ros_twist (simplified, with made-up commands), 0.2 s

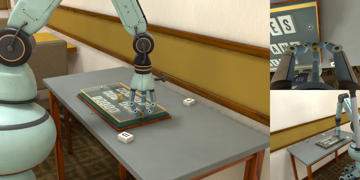R 307 -237 47, 0 0 -100, -78 -63 0, 20, tips 0 -18 146, 16 8 146, -14 11 146. Base. Camera -435 -941 498, 66 67 -34, 71 -71 0

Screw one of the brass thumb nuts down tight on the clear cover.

twist: {linear: {x: 0.000, y: 0.000, z: 0.004}, angular: {x: 0.01, y: 0.00, z: -1.18}}
gripper: {position: 0.005}
thumb: {thumb_x: 0.000, thumb_y: 0.000, thumb_z: 0.000}
index: {index_x: -0.003, index_y: 0.007, index_z: 0.000}
middle: {middle_x: -0.002, middle_y: -0.008, middle_z: 0.004}
cmd_vel: {linear: {x: 0.000, y: 0.000}, angular: {z: 0.00}}
